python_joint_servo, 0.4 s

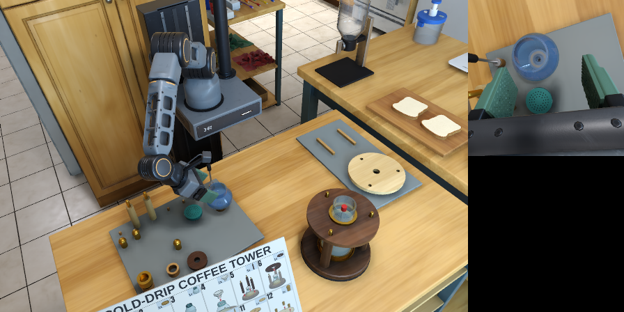R joints 38 47 81 35 78 42, 499 -209 1018, 7 66 -75, 99 -10 1, 77. Torso joints 592. Base. Camera 1201 -455 1837, -65 32 -69, 50 86 -7
arm.servo_j([0.663, 0.827, 1.421, 0.613, 1.368, 0.730])
arm.gripper.move(0.077)
torso.move(0.592)
base.move(0.000, 0.000, 0.000)

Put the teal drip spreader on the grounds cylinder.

arm.servo_j([0.724, 0.967, 1.346, 0.452, 1.407, 0.519])
